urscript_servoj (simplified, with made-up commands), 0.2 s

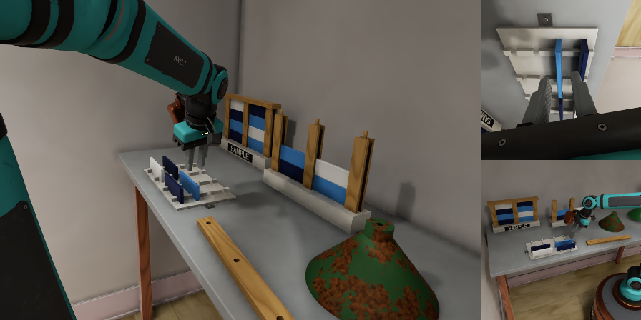R joints -23 -17 122 15 58 -63, 486 230 115, 20 32 -93, -97 21 -13, 26. Base. Camera -67 -318 371, 77 57 -30, 60 -80 5
servoj([-0.3953, -0.2950, 2.1282, 0.2598, 1.0057, -1.0954])
rq_move(195)
set_base([0.000, 0.000, 0.0000])

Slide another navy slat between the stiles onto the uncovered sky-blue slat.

servoj([-0.4494, -0.2810, 2.1730, 0.3997, 0.9010, -0.9665])
set_base([0.000, 0.000, -0.0001])
